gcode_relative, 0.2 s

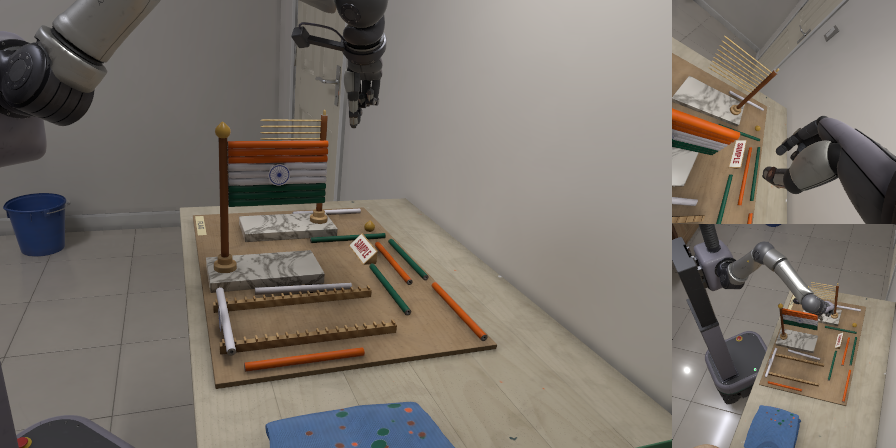R 338 -551 1102, 0 0 -100, 96 29 0, 10, tips 12 23 105, 13 55 105, 5 36 63, -9 34 55. Base. Camera -419 -934 1257, 82 44 -37, 49 -87 6

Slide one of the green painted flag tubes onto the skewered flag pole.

G91 G1 X0.4 Y-0.1 Z-0.2 A0.0 B0.0 C0.0 S10.5
M100 (base) 18.7 10.7 5.5
